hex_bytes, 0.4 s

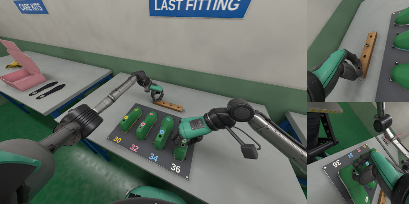R 113 398 178, -6 100 3, -100 -6 0, 26, tips 15 25 124, 24 66 125, 7 65 125, -10 42 58, -22 42 53. L 19 473 516, 0 100 0, -94 0 -33, 13, tips 15 -32 125, 23 -60 126, 7 -60 126, -10 -40 66, -21 -39 59. Base. Camera 1356, -1 69 72, 100 1 0

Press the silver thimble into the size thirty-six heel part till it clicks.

7F991F7F48AC8478009A08008157FE8008158008008187FF8027F184780B7E682E800800800800800800FFF7FF7B77E97FF82B7F57F58237F48008007F2800800800800800800
